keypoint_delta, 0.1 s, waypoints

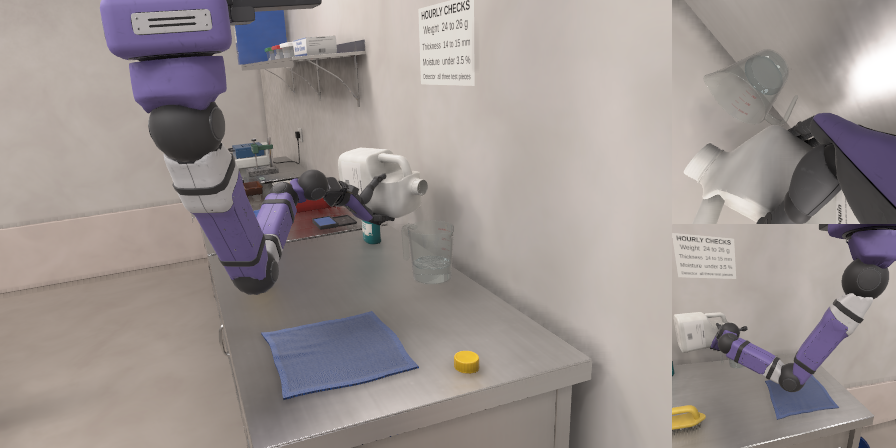R 109 359 1400, 81 -18 55, 12 98 14, 93, tips 9 -9 122, 22 110 117, 5 110 121, -12 112 116, -28 104 97. Base. Camera 579, -2 29 96, 100 8 0

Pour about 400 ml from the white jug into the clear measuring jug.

R500498502503504495500494500t508552497i498470506m499478503r500495502l499497502 B500500500
